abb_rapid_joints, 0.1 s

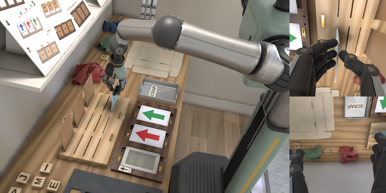R joints 142 36 -134 100 -75 37 52, 530 -281 408, 0 0 -100, 0 100 0, 126, tips 0 -75 145, 23 74 147, 0 74 147, -23 74 147. L joints 103 3 -127 72 -57 19 -21, 628 34 160, 8 -1 -100, 100 -4 8, 3, tips 0 11 145, 23 -10 147, 0 -9 147, -23 -10 147. Torso joints 790. Base. Camera 414 912 963, 6 -73 -68, -99 -15 8
T_ROB_R: MoveAbsJ [141.8,36.5,-133.9,100.0,-75.5,37.3,52.4], vmax, fine, tool0;
T_ROB_R: g_MoveTo 126.1;
T_ROB_R: Set_thumb [0.0,-75.3,145.1];
T_ROB_R: Set_index [23.0,73.6,146.7];
T_ROB_R: Set_middle [0.0,73.6,146.7];
T_ROB_R: Set_ring [-23.0,73.6,146.7];
T_ROB_L: MoveAbsJ [103.1,3.0,-126.8,71.6,-56.6,18.9,-20.9], vmax, fine, tool0;
T_ROB_L: g_MoveTo 2.8;
T_ROB_L: Set_thumb [0.0,11.2,145.0];
T_ROB_L: Set_index [23.0,-9.6,146.7];
T_ROB_L: Set_middle [0.0,-9.3,146.7];
T_ROB_L: Set_ring [-23.0,-10.1,146.6];
Set_torso [790.2];
Set_base [0.0,0.0,0.0];

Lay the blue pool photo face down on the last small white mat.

T_ROB_L: g_MoveTo 0.0;
T_ROB_L: Set_thumb [0.0,6.2,145.0];
T_ROB_L: Set_index [23.0,-4.6,146.7];
T_ROB_L: Set_middle [0.0,-4.3,146.7];
T_ROB_L: Set_ring [-23.0,-5.1,146.6];
Set_base [-0.1,-0.1,0.0];
